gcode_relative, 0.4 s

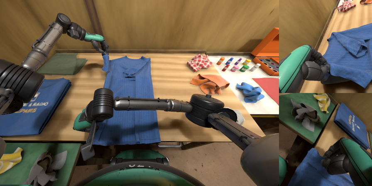R 244 189 874, 1 -4 -100, 2 100 -4, 0, tips 17 46 122, 17 60 126, 3 52 125, -12 49 121, -27 51 109. L 690 220 953, 3 -18 -98, -56 81 -16, 0, tips 19 -49 121, 16 -61 127, 3 -52 124, -12 -50 121, -27 -52 109. Base. Head 0 46. Camera 137 0 1279, 60 0 -80, 0 -100 0

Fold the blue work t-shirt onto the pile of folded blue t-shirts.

T1 G91 G1 X0.0 Y-9.3 Z7.0 A-1.7 B0.0 C0.0 S0.0
T2 G91 G1 X1.7 Y-30.5 Z17.6 A-2.1 B0.0 C-2.7 S0.0
